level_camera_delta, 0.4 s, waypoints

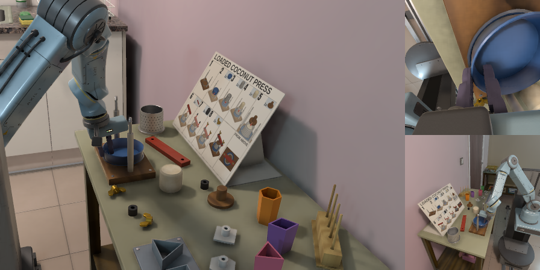R -233 563 993, 15 99 7, 90 -16 41, 15. Camera 612, 3 44 90, 100 -8 0

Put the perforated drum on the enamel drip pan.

R440410472499500503505
